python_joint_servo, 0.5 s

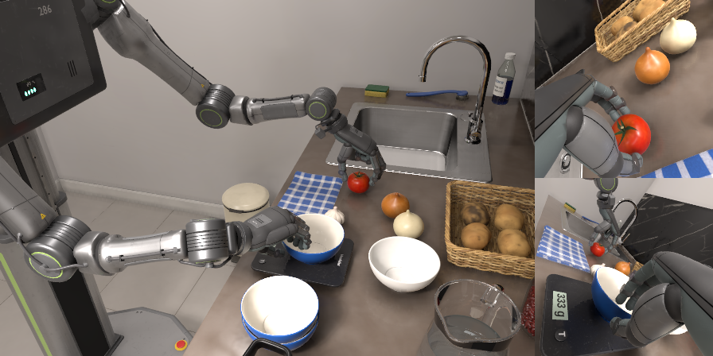R joints 23 -3 84 50 -66 -57, 677 0 87, 23 40 -89, 44 77 46, 21, tips 18 36 148, 25 75 149, 4 75 149, -15 76 145, -33 78 130. L joints 31 21 71 16 -65 8, 775 387 48, 0 0 -100, -100 -8 0, 60, tips 18 -17 148, 28 -95 149, 7 -95 149, -12 -50 70, -26 -48 64. Torso joints 945. Camera 933 -717 736, -32 79 -52, 94 34 -6
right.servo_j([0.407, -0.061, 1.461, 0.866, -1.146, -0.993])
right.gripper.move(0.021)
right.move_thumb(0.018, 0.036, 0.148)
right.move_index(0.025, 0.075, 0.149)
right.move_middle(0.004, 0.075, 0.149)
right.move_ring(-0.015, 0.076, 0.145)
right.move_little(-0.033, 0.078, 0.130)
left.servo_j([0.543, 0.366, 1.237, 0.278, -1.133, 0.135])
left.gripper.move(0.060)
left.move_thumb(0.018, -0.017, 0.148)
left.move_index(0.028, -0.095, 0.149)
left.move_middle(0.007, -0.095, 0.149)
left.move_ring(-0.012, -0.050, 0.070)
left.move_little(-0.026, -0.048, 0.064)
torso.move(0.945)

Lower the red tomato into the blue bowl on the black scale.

right.servo_j([0.382, 0.016, 1.758, 0.737, -1.289, -0.661])
right.move_thumb(0.017, 0.036, 0.148)
right.move_index(0.025, 0.076, 0.149)
right.move_middle(0.004, 0.076, 0.149)
left.servo_j([0.560, 0.289, 1.472, 0.254, -1.360, 0.097])
left.gripper.move(0.046)
left.move_thumb(0.019, -0.022, 0.148)
left.move_index(0.028, -0.092, 0.149)
left.move_middle(0.007, -0.092, 0.148)
left.move_ring(-0.013, -0.049, 0.070)
left.move_little(-0.025, -0.048, 0.064)
